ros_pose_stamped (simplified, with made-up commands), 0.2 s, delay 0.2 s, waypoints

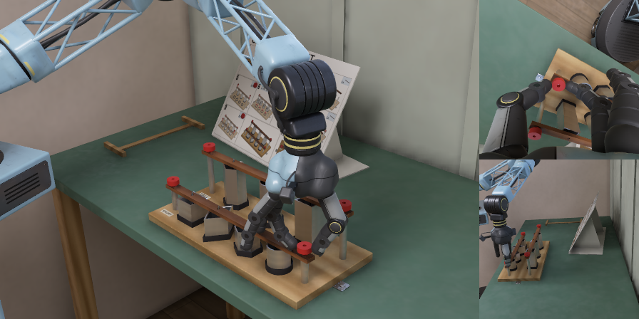R 254 -614 103, 1 -1 -100, -11 99 -1, 25, tips 0 -26 176, 30 95 176, 0 22 177, -30 94 177. Base. Camera -624 -1020 719, 77 47 -43, 50 -87 -5
pose: {position: {x: 0.2539, y: -0.6137, z: 0.1031}, orientation: {x: -0.055, y: 0.998, z: -0.004, w: 0.004}}
gripper: {position: 0.0250}
thumb: {thumb_x: 0.0000, thumb_y: -0.0260, thumb_z: 0.1756}
index: {index_x: 0.0303, index_y: 0.0950, index_z: 0.1759}
middle: {middle_x: 0.0000, middle_y: 0.0223, middle_z: 0.1775}
ring: {ring_x: -0.0303, ring_y: 0.0944, ring_z: 0.1766}
base: {forward: 0.0000, left: 0.0000, turn_left: 0.000}

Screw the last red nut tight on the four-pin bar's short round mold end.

pose: {position: {x: 0.2539, y: -0.6142, z: 0.1021}, orientation: {x: -0.396, y: 0.918, z: -0.006, w: 0.003}}
gripper: {position: 0.0310}
thumb: {thumb_x: 0.0000, thumb_y: -0.0293, thumb_z: 0.1757}
index: {index_x: 0.0303, index_y: 0.1090, index_z: 0.1684}
middle: {middle_x: 0.0000, middle_y: 0.0254, middle_z: 0.1774}
ring: {ring_x: -0.0303, ring_y: 0.1094, ring_z: 0.1686}
base: {forward: 0.0001, left: 0.0000, turn_left: -0.001}
